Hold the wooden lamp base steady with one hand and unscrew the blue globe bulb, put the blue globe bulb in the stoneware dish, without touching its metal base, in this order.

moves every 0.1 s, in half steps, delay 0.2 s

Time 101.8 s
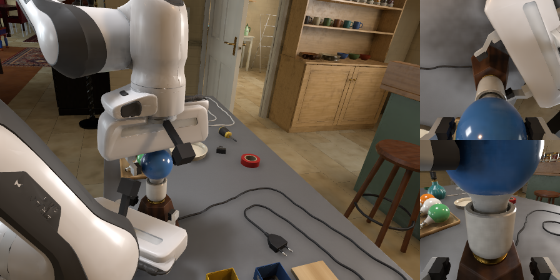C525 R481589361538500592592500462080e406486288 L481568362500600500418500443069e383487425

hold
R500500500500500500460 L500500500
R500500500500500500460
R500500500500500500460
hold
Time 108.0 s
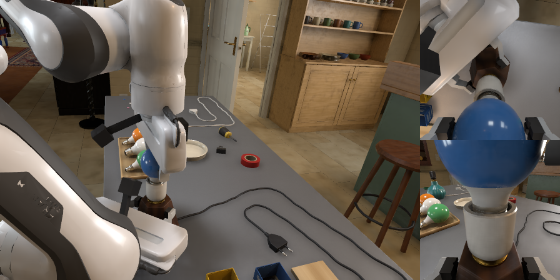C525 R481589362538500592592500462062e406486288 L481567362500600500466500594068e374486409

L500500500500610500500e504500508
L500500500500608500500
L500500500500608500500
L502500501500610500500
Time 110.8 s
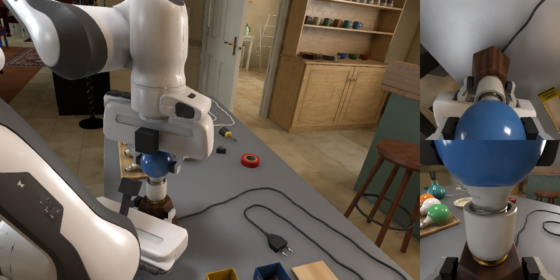C525 R481589362538500592592500462062e406486288 L481567362500600500599500486059e378486416

L502498501501388498500e489500482
L502498501501388498500e490502480
L502498501503388499500
L501498503501388498500
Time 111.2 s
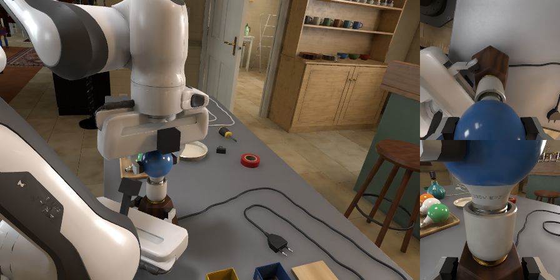C525 R481589362538500592592500462062e406486288 L481567362499600500573501568059e376486413

L501498503503388499500
L502498501502388501500
L502498501502388501500
L499498502502388501500
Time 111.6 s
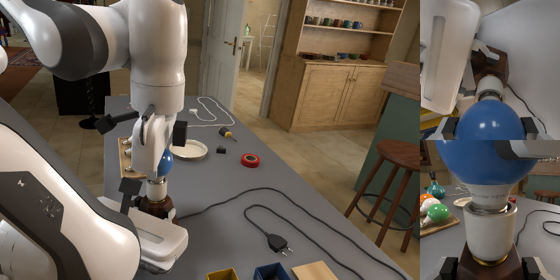C525 R481589362538500592592500462062e406486288 L481567362500600499492501600059e375486410

L499498502502388501500
L499498502502388501500
L499498502502388501500e491506478
L500498500500416500500
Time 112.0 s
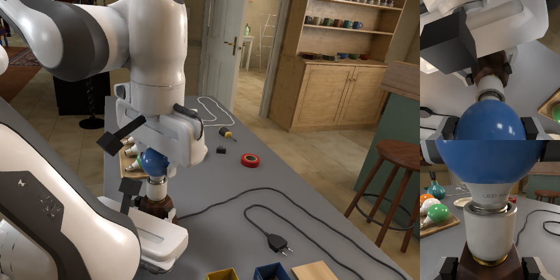C525 R481589362538500592592500462062e406486288 L481567362500600499411500546059e373486406

L500498500500464500500
hold
L500500500500500500500
hold
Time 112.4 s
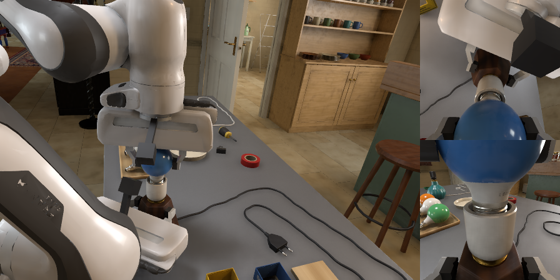C525 R481589362538500592592500462062e406486288 L481567362500600500400500498059e372487404

hold
L500500500500500500510
hold
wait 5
L500500500
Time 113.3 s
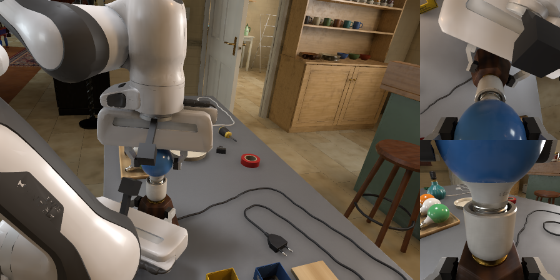C525 R481589362538500592592500462062e406486288 L481567362501600500400501498069e372487404

L500500500500526500500
L500500500500574500500
L500500500500604500500
L500500500499610502500
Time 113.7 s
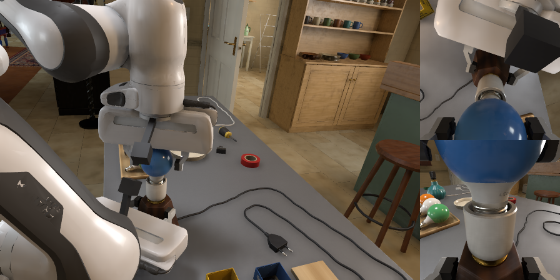C525 R481589362538500592592500462062e406486288 L481567362501600500401501515069e372487404

L500500500500612500500
L500498500500612500500
L500498500500610500500
L500500500500610500500
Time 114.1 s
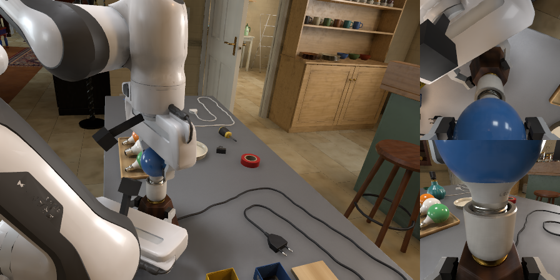C525 R481589362538500592592500462062e406486288 L481567362500600500449500586069e374486408

L499502502500610500500
L500500500500610500500e504500508
L500500500500610500500
L500500500500610500500
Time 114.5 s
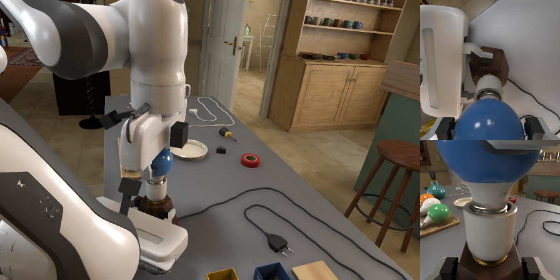C525 R481589362538500592592500462062e406486288 L481567362500600500534500594069e375486411

L502500501500608500500
L500500500500608500500
L498500499500610500500
L500500500500610500500
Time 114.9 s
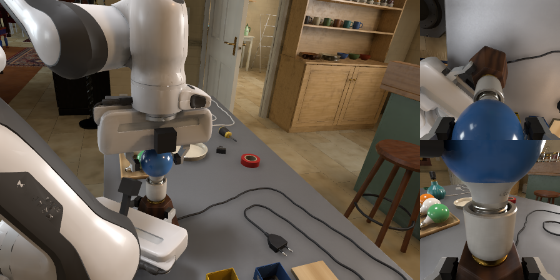C525 R481589362538500592592500462062e406486288 L481567362500600500597500524069e377486415

L502500501499610502500
L500500500499610502500
L500500500500610500500
L500500500498610499500e504500508
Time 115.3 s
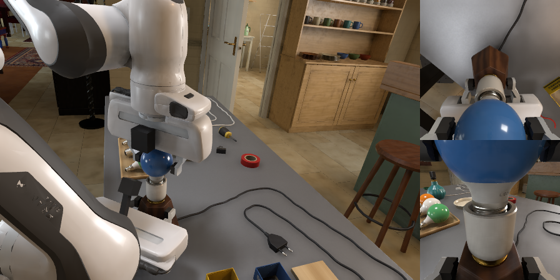C525 R481589362538500592592500462062e406486288 L481566362500600501586500449069e379486417

L500500500499584502495
L500500500500536500500
hold
L501500503500498500495
